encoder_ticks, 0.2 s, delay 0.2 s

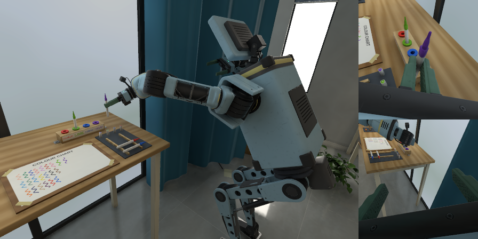R joints 87 35 -14 139 -102 75 -4, 435 -93 300, 46 86 -24, 86 -36 36, 110. L joints -37 133 58 86 -140 92 99, 657 516 128, 35 84 -42, 87 -46 -17, 9. Torso joints 287. Base. Camera -231 972 472, 60 -70 -40, -74 -67 6
3038,2442,1891,3630,889,2901,1999,110,1623,3556,2711,3029,460,3094,3173,9,287,0,0,2048

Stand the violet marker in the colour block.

3037,2442,1892,3630,890,2901,1999,110,1593,3574,2730,2985,455,3094,3290,0,287,0,0,2048
